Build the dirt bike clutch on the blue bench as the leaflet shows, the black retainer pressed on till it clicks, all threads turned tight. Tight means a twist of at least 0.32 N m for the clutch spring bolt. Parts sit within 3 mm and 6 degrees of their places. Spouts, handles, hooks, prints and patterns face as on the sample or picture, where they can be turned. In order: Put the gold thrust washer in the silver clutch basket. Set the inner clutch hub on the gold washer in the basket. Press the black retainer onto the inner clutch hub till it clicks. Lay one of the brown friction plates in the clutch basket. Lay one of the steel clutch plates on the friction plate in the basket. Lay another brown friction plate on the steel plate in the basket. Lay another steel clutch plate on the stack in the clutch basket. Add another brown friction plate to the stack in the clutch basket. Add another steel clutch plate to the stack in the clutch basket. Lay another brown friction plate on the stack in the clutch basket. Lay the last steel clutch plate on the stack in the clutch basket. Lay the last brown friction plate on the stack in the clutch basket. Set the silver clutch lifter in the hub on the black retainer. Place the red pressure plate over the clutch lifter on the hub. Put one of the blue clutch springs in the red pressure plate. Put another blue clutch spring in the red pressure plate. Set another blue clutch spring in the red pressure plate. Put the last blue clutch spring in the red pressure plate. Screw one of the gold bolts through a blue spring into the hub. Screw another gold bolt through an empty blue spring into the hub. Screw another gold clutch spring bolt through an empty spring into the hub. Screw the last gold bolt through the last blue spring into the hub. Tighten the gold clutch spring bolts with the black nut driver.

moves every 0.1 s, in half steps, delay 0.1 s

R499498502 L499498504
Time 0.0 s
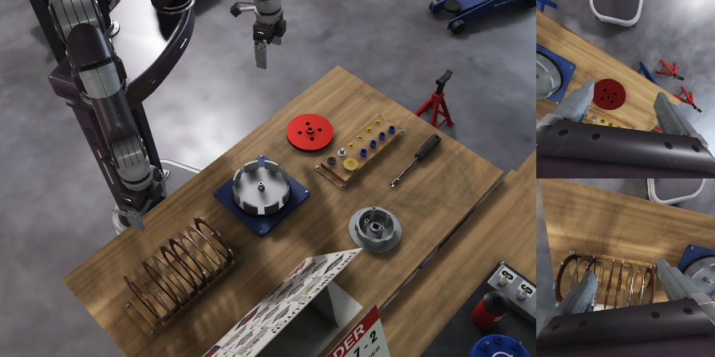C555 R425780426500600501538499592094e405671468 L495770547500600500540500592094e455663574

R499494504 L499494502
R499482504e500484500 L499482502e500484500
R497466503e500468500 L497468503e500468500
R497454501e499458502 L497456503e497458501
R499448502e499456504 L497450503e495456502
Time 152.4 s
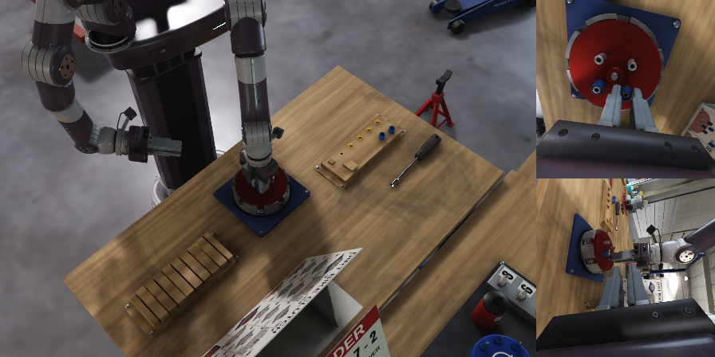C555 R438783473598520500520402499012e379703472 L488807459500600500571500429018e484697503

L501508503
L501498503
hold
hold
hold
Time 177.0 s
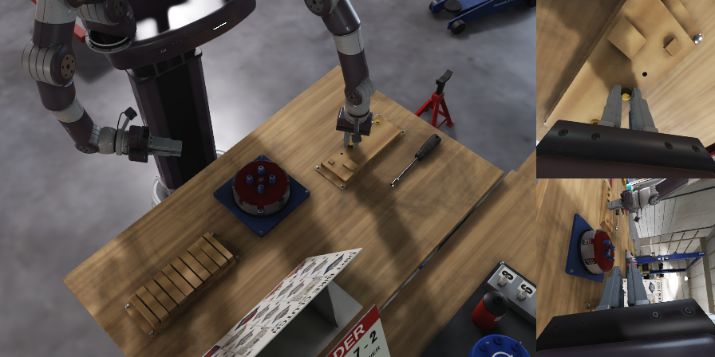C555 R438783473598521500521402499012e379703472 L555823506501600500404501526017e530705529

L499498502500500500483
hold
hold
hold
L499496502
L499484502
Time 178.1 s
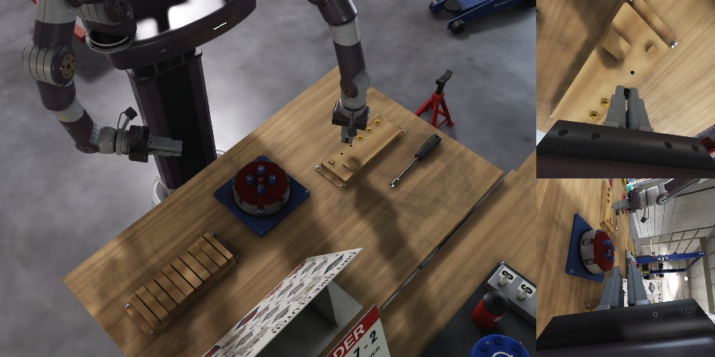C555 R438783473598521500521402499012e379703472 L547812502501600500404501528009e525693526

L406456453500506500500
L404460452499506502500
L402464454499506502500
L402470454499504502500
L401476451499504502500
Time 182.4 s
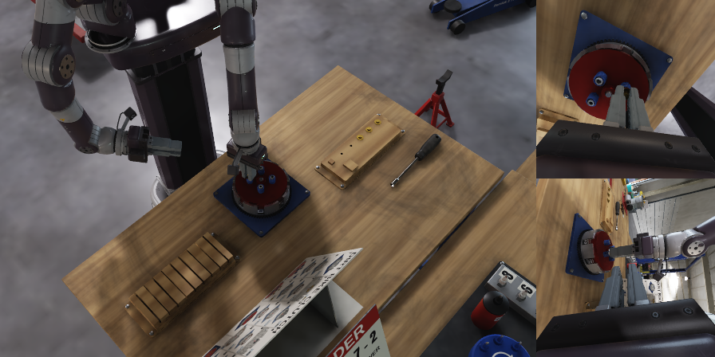C555 R438783473598520500520402499012e379703472 L480805467500600500426500567009e479689506

L501500503499608502500
L501500503499608502500
L501500503500606500500
L501500503500606500500
L499498502500608500500
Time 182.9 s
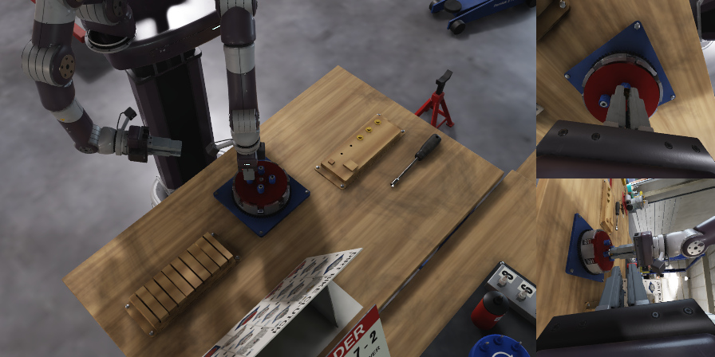C555 R438783473598520500520402499012e379703472 L480805467500600499517501598009e479689506

L499498502500606500500
L501500504502608501500
L501500504502608501500
L501500504500606500500
L501500504500606500500
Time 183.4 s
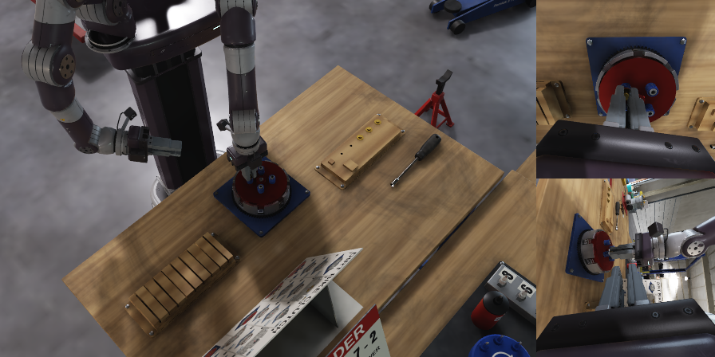C555 R438783473598520500520402499012e379703472 L480805467500600500592500538009e479689506

L501500504502606501500
L501500504502606501500
L501500504500608500500
L501500504500608500500
L501500504502608501500
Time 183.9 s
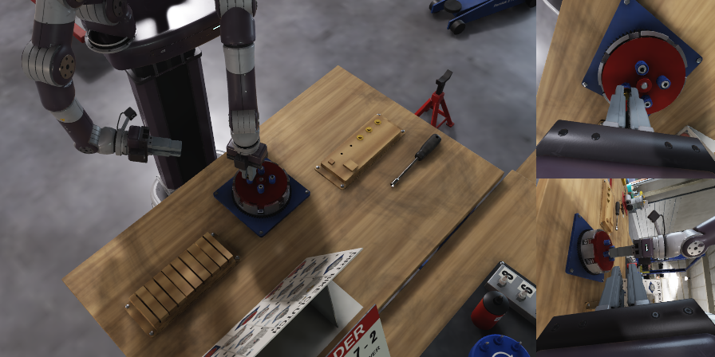C555 R438783473598520500520402499012e379703472 L480805467500600500575500434009e479689506

L501500504502606501500
L501500504500608500500
L501500504500608500500
L501500503502608501500
L501500503502608501500
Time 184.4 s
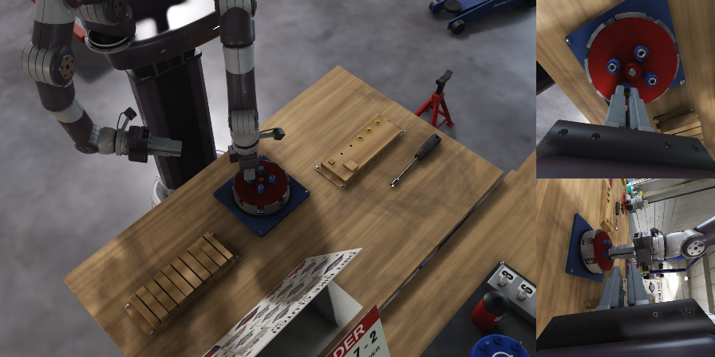C555 R438783473598520500520402499012e379703472 L480805467501600500495500400009e479689505

L501500503499608502500
L501500503499606502500
L501500503500600500510
L501500503500564500506
hold
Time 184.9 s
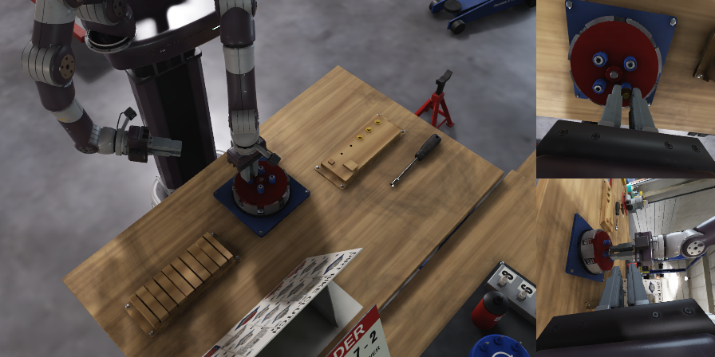C555 R438783473598520500520402499012e379703472 L481805467501600500420500440015e479689505

hold
hold
hold
L501498503500454500500
L501498503500410500500
L499498502500394500500
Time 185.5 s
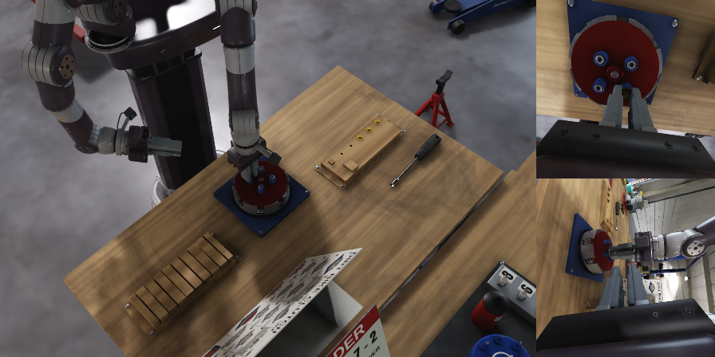C555 R438783473598520500520402499012e379703472 L481805467500600500443500418015e479689505

L499498502499394497500
L501498503499392497500
L501498503500392500500
L501498503500392500500
L501498503500394500500
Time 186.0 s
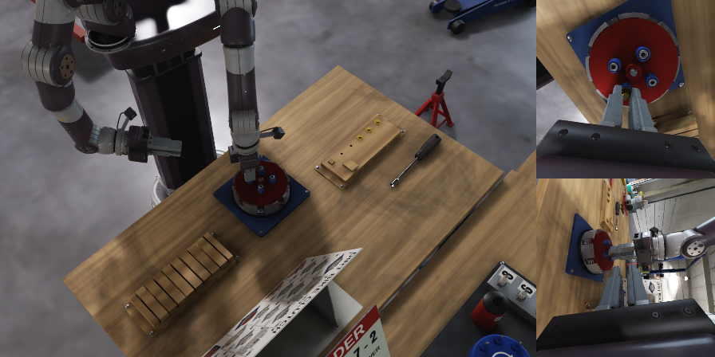C555 R438783473598520500520402499012e379703472 L481805467500600501539500408015e479689505

L499498504500392500500
L499498504500394500500
L499498502500392500500
L501498503501392498500
L501498503501392498500
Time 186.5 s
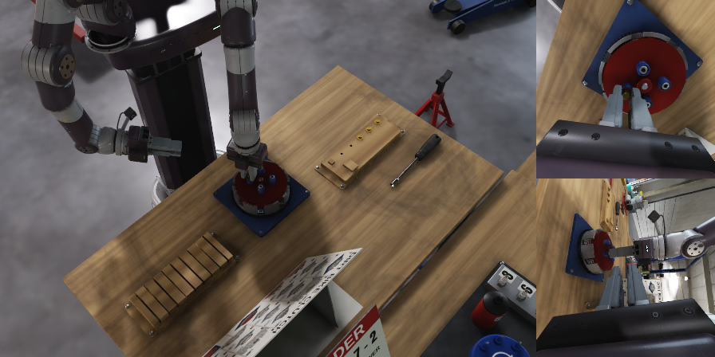C555 R438783473598520500520402499012e379703472 L480805467500600501599500484015e479690505

L501498503498394499500
L501498503498392499500
L501498504500392500500
L499498502500392500500
L499498502498394499500
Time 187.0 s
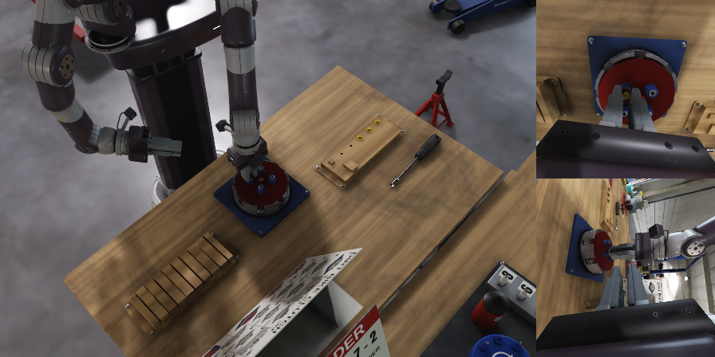C555 R438783473598520500520402499012e379703472 L481805467500600500567500575015e479689505

L499500502498394499500
L501500504500392500500
L501498503500392500500
L501498503500392500500
L501498503500394500500
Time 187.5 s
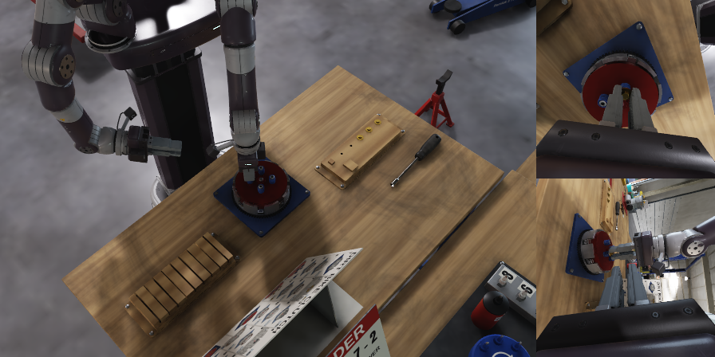C555 R438783473598520500520402499012e379703472 L480805467499600500472500596015e479689505

L501498503499394497500
L499498502499394497500
L499498502500400500500
L501498503500436500500
hold
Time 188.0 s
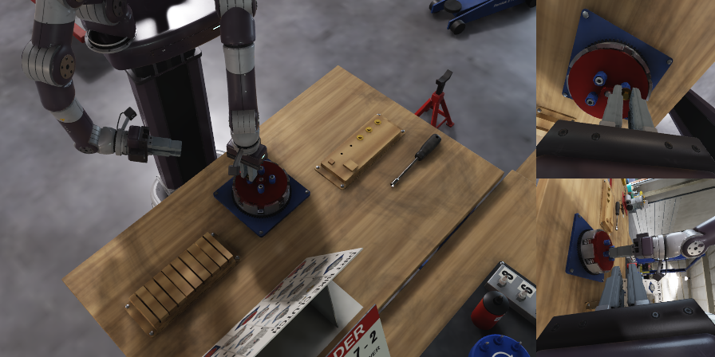C555 R438783473598520500520402499012e379703472 L481805467500600500409500541015e479689505

hold
L501498504500500500485
hold
L499498502
hold
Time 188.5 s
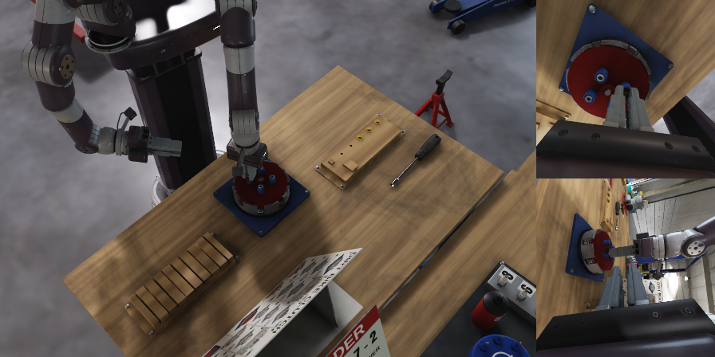C555 R438783473598520500520402499012e379703472 L481805467500600500408500539010e479689505

L499498502498508499500
L499498502500546500500
L499498502499586502500
L499498502499604502500
L501498503500606500500
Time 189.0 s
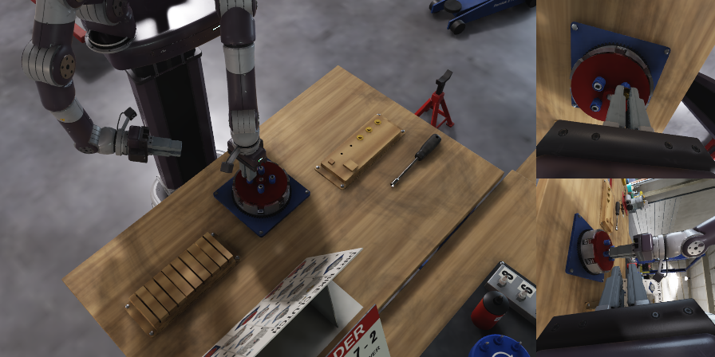C555 R438783473598520500520402499012e379703472 L480805467500600500441500581009e479689505

L501498503500606500500
L501498503499606502500
L501500503501608503500
L501500503500608500500
L501500503500606500500
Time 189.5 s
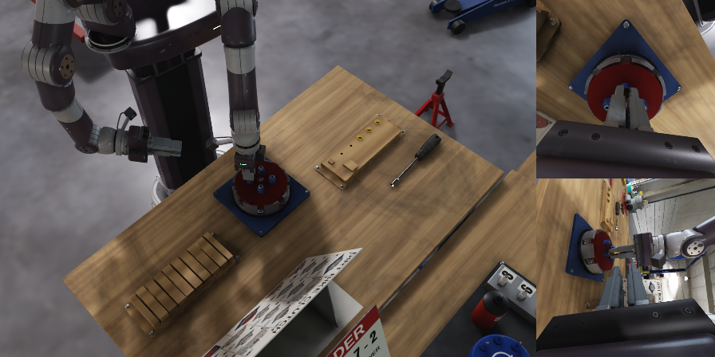C555 R438783473598520500520402499012e379703472 L480805467499600500536500593009e479689505

L501500503500608500500
L501500503500606500500
L501500503500608500500
L501500503500608500500
L501500503500608500500
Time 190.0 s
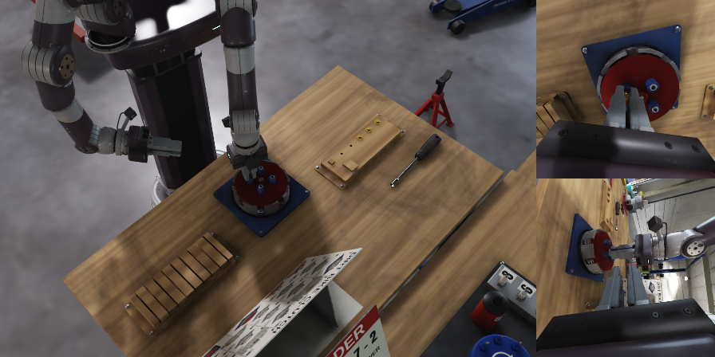C555 R438783473598520500520402499012e379703472 L480805467500600500598500519009e479689505

L501500503502608501500
L501500503502608501500
L501500503499606502500
L501500503499606502500
L501500503500608500500
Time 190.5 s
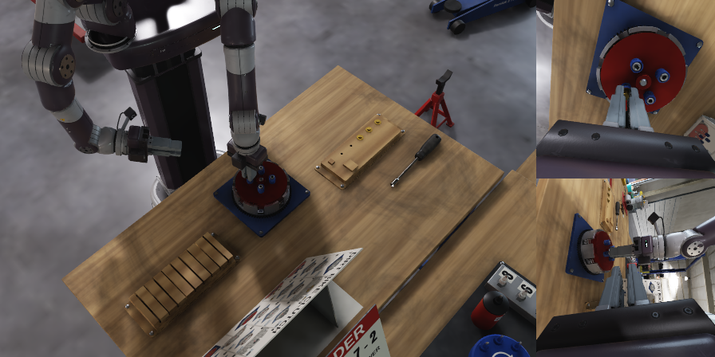C555 R438783473598520500520402499012e379703472 L481805467500600500569501427009e479690505

L501500503500608500500
L501500503500608500500
L501500503500606500500
L501500503500608500500
L501500503500608500500
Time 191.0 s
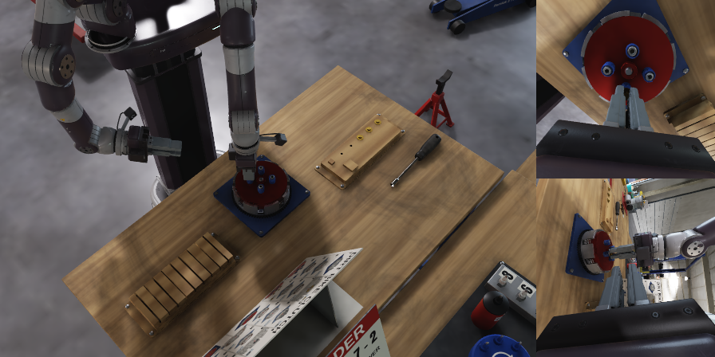C555 R438783473598520500520402499012e379703472 L481805467501600500475500403009e479689505

L501500503500606500500
L501500503499600502510
L501500504500564500506
L501498503500522500500
hold
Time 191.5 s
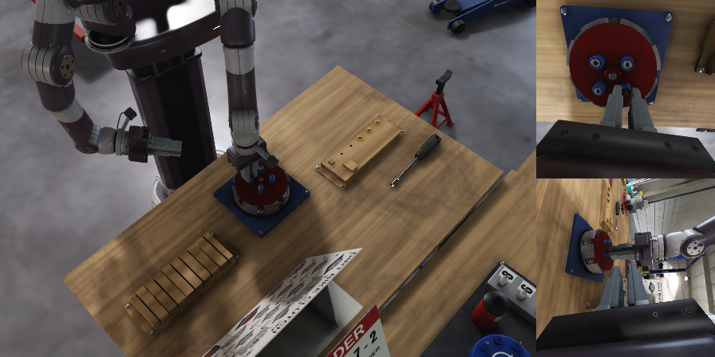C555 R438783473598521500520402499012e379703472 L481805467501600500419500441015e479689505

hold
hold
hold
L499498502500456500500
L499498502500410500500
L501498503500394500500
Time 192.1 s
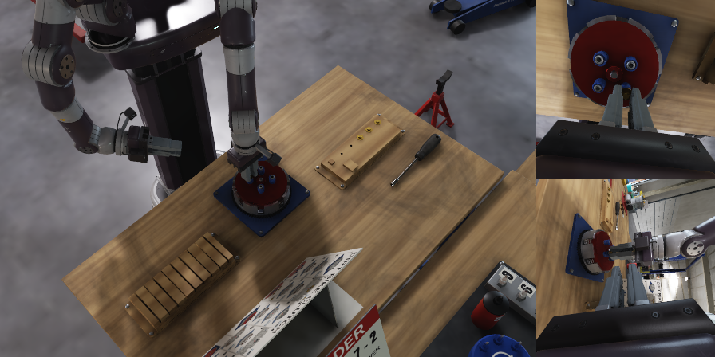C555 R438783473598520500520402499012e379703472 L480805467500600500443500418015e479689505

L501498504501392498500
L501498504501392498500
L499498502498394499500
L501498503498394499500
L501498503500392500500
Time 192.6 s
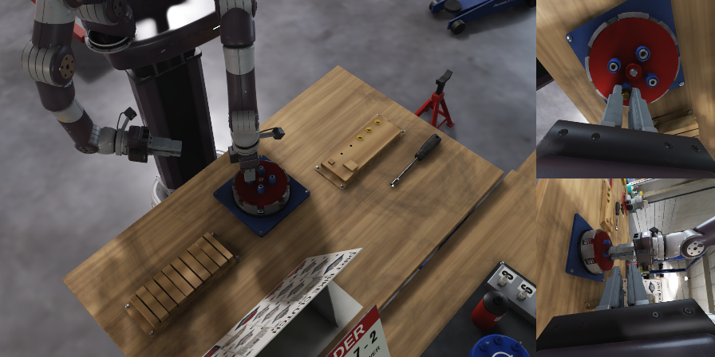C555 R438783473598520500520402499012e379703472 L480805467500600500538500408015e479689505

L501498503500392500500
L501498504500392500500
L499498504500394500500
L499498502500392500500
L501498503500394500500
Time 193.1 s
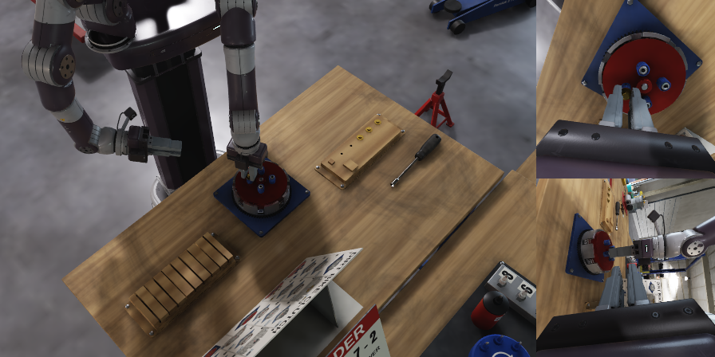C555 R438783473598520500520402499012e379703472 L480805467500600500599500483015e479689505

L501498503500392500500
L499498502500392500500
L499500502500392500500
L501500504501394498500
L501498503499394497500
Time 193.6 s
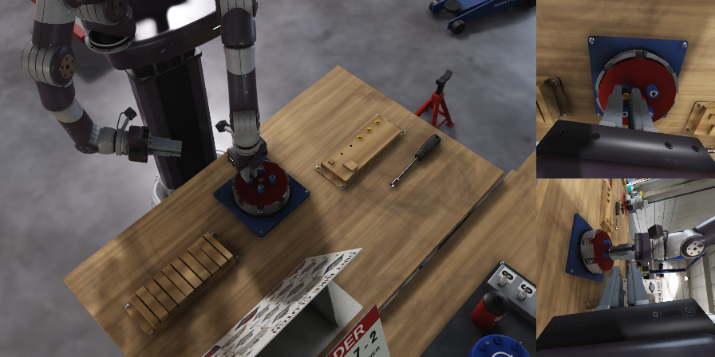C555 R438783473598520500520402499012e379703472 L480805467500600501567500575015e479690505

L501498503498394499500
L501498503500394500500
L501498503500392500500
L499498502498392499500
L499498502498392499500
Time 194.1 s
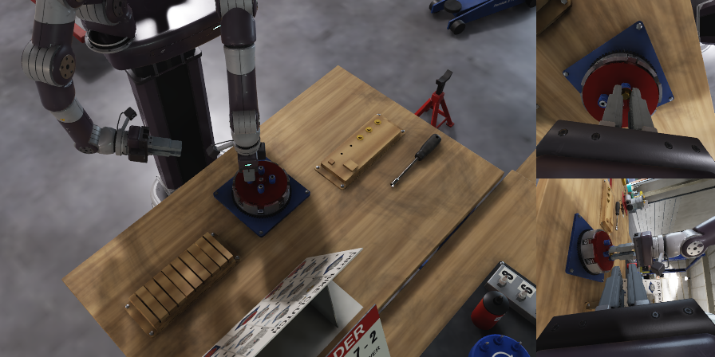C555 R438783473598521500521402499012e379703472 L481805467500600500473500596015e479689505

L501498503500392500500
L501498503500392500500
L501498503499402497500
L501498504499438497500
L499498504500478500500
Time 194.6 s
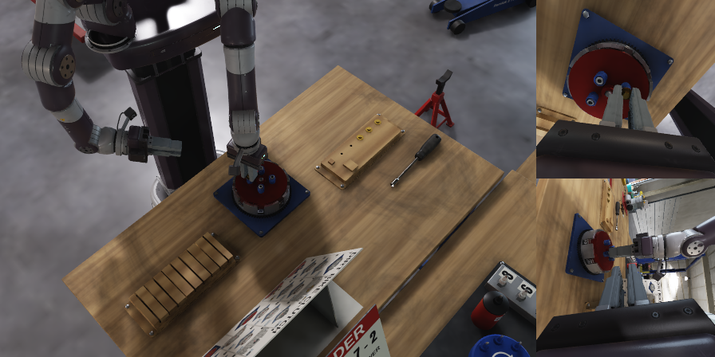C555 R438783473598520500520402499012e379703472 L481805467501600500409501541015e479689505

hold
L501498503500500500485
hold
hold
hold
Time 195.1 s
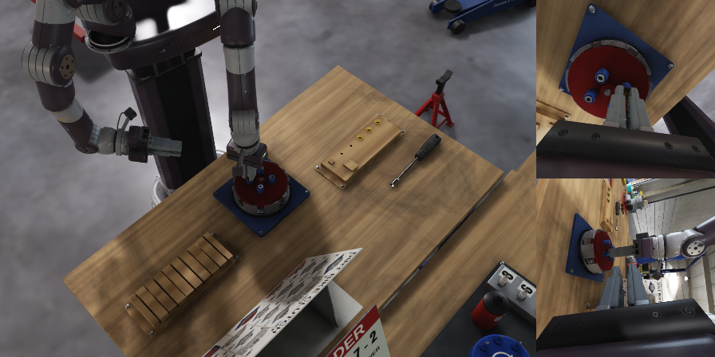C555 R438783473598520500520402499012e379703472 L480805467500600500408500539009e479689505

L501498503500508500500
L501498503500546500500
L499500502499586502500
L499500502499602502500
L499500502499606502500
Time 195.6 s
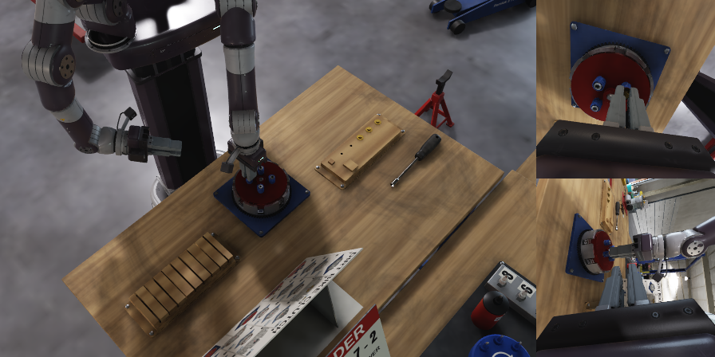C555 R438783473598521500521402499012e379703472 L481805467500600500441500580009e479689505

L499500502500608500500
L499500502500606500500
L499500502499606502500
L499500502499608502500
L499500504500608500500
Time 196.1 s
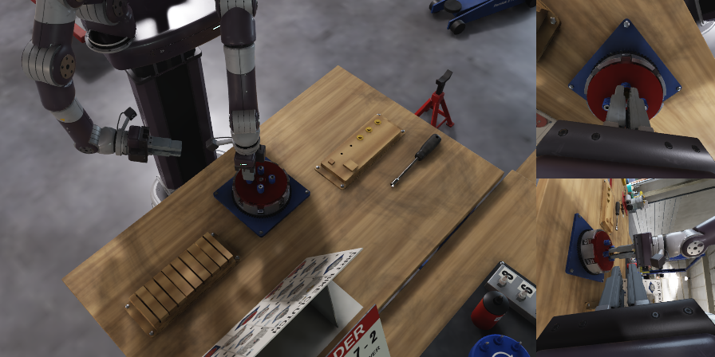C555 R438783473598520500520402499012e379703472 L481805467500600500537500593009e479689505

L501500504502606501500
L501500504501606503500
L501500504499608502500
L501500504500608500500
L501500504500608500500
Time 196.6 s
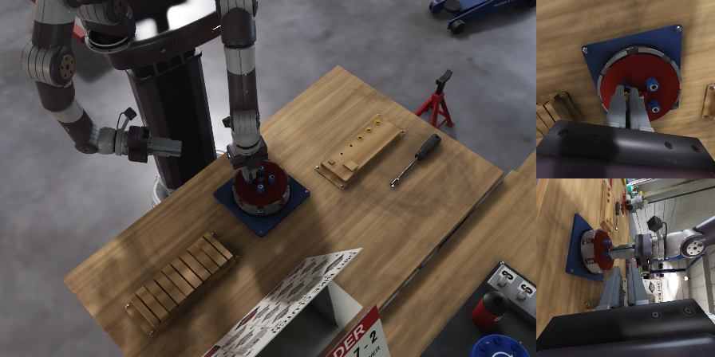C555 R438783473598520500520402499012e379703472 L480805467500600500598500519009e479689505

L501500504500608500500
L501500504500608500500
L501500504502608501500
L501500504500608500500
L501500504500608500500
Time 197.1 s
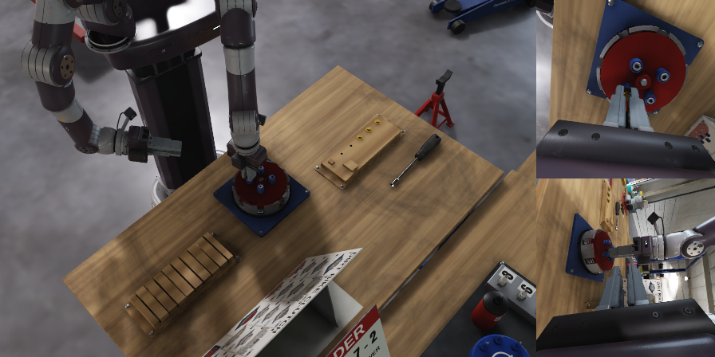C555 R438783473598520500520402499012e379703472 L480805467500600500569500427009e479689505

L501500503500608500500
L501500503500606500500
L501500503500606500500
L501500503500608500500
L501500503500608500500
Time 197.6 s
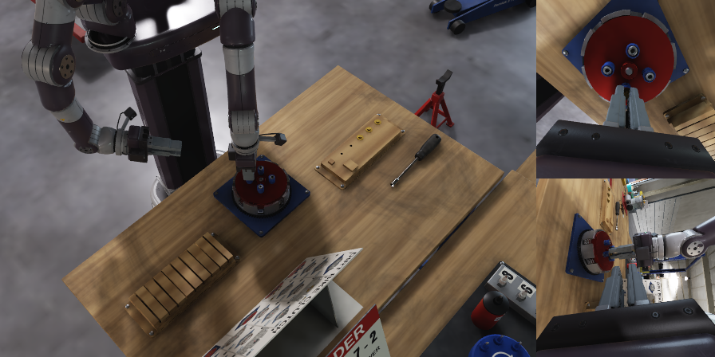C555 R438783473598520500520402499012e379703472 L480805467500600500475500403009e479689505

L501500503500608500500
L501500503500600500510
L501500503500562500506
L501500503500522500500
hold
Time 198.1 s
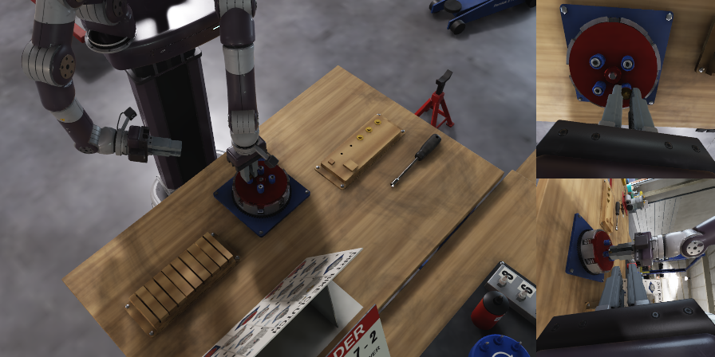C555 R438783473598520500520402499012e379703472 L480805467501600500420500441015e479689505

hold
hold
L502498501500456500500
L501498503500410500500
L501498503500392500500
L501498503500392500500
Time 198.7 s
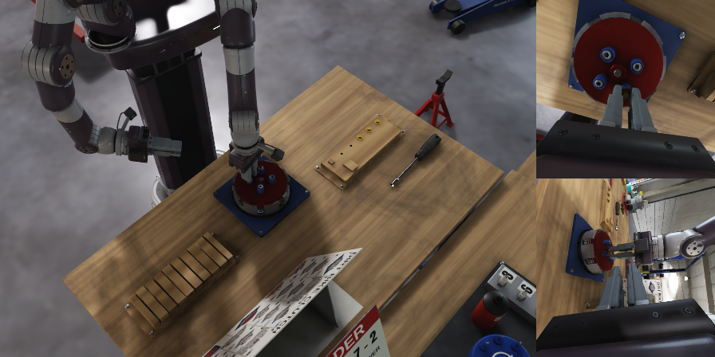C555 R438783473598520500520402499012e379703472 L481805467500600500460500408015e479690505

L501498503501392498500
L499498502501394498500
L499498502498394499500
L501498504498392499500
L501498504500392500500
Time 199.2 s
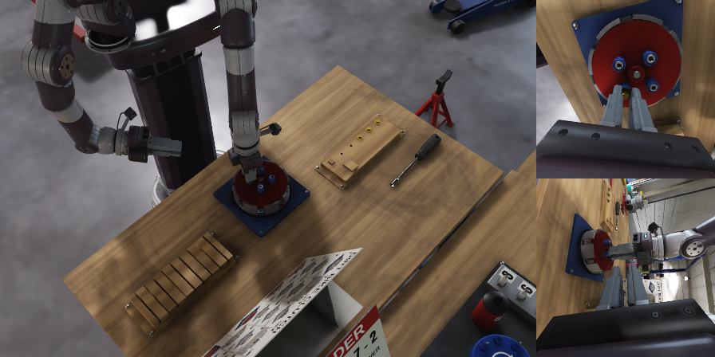C555 R438783473598520500520402499012e379703472 L480805467500600500557500418015e479690505

L501498503500394500500
L501498503500394500500
L499498502500394500500
L499498502500392500500
L499498502500392500500
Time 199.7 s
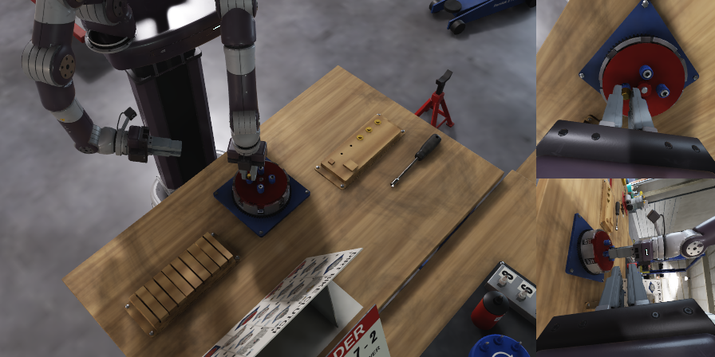C555 R438783473598520500520402499012e379703472 L480805467500600500600500504015e479690505

L501498503500392500500
L501498504501394498500
L501498504501394498500
L499498502498394499500
L501498503498394499500
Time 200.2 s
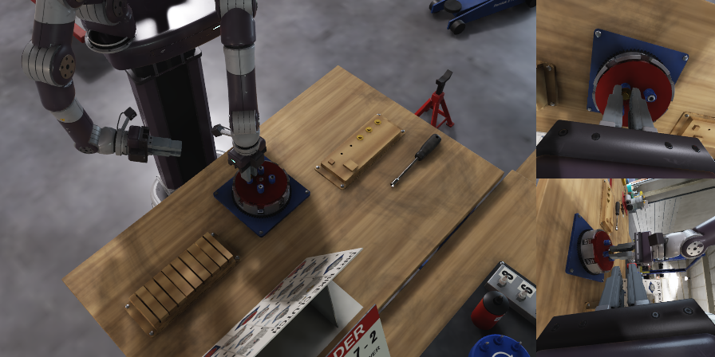C555 R438783473598520500520402499012e379703472 L480805467500600500551500586015e479689505

L501498503500392500500
L501500503500392500500
L499500502498392499500
L499498502498392499500
L501498503500394500500
